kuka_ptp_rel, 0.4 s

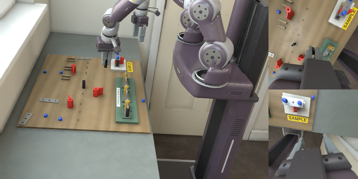R joints 38 16 13 128 1 23 -59, 288 -368 145, 0 1 -100, 34 -94 -1, 68. L joints -30 28 30 80 16 34 -60, 450 -76 130, 5 -21 -98, -97 -23 0, 12. Torso joints 707. Base. Camera 448 1184 759, -9 -85 -52, -99 5 11

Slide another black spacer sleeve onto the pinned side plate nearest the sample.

R: PTP_REL {A1 0.00, A2 0.10, A3 -0.01, A4 -0.10, A5 0.00, A6 0.04, A7 0.00}
L: PTP_REL {A1 -3.62, A2 -11.71, A3 6.22, A4 12.33, A5 3.97, A6 -5.43, A7 -11.19}
L: GRIP(0.4)
